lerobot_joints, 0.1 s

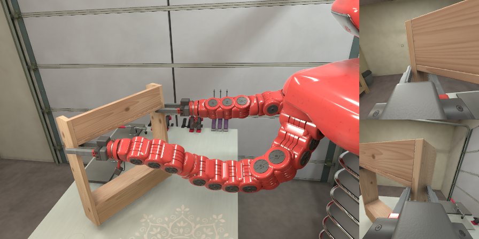R joints -29 34 -24 -4 71 3 -61, 500 596 398, 42 91 -2, 91 -42 0, 38. L joints 111 19 -24 16 5 -15 -28, 285 930 399, 42 91 -1, 91 -42 -2, 36. Torso joints 726. Camera -547 738 874, 87 -19 -46, -24 -97 -6
{"right_j1.pos": -28.5, "right_j2.pos": 34.3, "right_j3.pos": -23.5, "right_j4.pos": -3.7, "right_j5.pos": 71.5, "right_j6.pos": 3.4, "right_j7.pos": -61.3, "right_grip.pos": 47, "left_j1.pos": 111.3, "left_j2.pos": 19.3, "left_j3.pos": -23.5, "left_j4.pos": 16.2, "left_j5.pos": 5.1, "left_j6.pos": -14.5, "left_j7.pos": -27.8, "left_grip.pos": 45, "t1.pos": 726.2}

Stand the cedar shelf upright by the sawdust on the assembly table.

{"right_j1.pos": -38.0, "right_j2.pos": 34.0, "right_j3.pos": -19.7, "right_j4.pos": -3.7, "right_j5.pos": 70.5, "right_j6.pos": 3.4, "right_j7.pos": -62.3, "right_grip.pos": 41, "left_j1.pos": 110.6, "left_j2.pos": 24.5, "left_j3.pos": -16.6, "left_j4.pos": 9.7, "left_j5.pos": 34.4, "left_j6.pos": -11.1, "left_j7.pos": -39.8, "left_grip.pos": 41, "t1.pos": 726.9}
